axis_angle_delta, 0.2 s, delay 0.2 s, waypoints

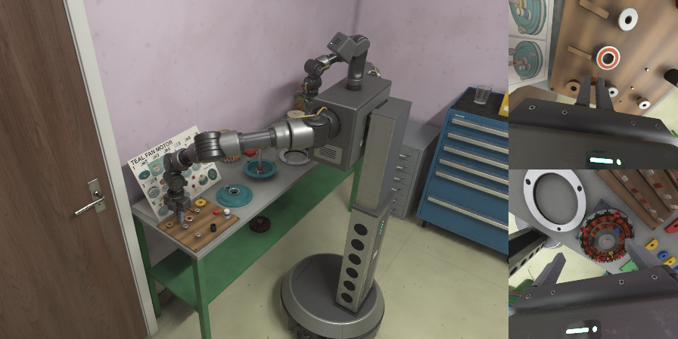R 420 -360 184, 0 0 -100, 73 -68 0, 110. L 522 556 32, 0 0 -100, -99 -13 0, 11. Base. Camera -494 1378 1121, 50 -67 -55, -80 -60 0

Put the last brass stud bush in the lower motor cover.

right position: -0.1 0.0 -0.1; rotation: -0.05 -0.12 0.99 0.9
left position: -0.9 -6.3 4.3; rotation: 0.00 -0.02 1.00 6.1; gripper: 0.8
base: 0.0 0.0 0.0
